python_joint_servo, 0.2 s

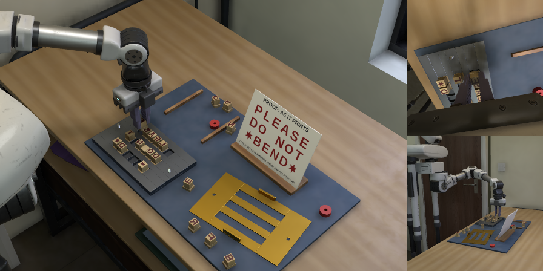R joints -67 105 99 116 80 75 -125, 673 79 57, 0 0 -100, 98 -20 0, 16. Torso joints 600. Base. Camera -46 -636 1036, 56 41 -72, 59 -81 0
arm.servo_j([-1.174, 1.825, 1.732, 2.028, 1.405, 1.317, -2.179])
arm.gripper.move(0.016)
torso.move(0.600)
base.move(0.000, 0.000, 0.000)

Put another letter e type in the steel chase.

arm.servo_j([-1.174, 1.822, 1.738, 2.029, 1.411, 1.312, -2.180])
arm.gripper.move(0.000)
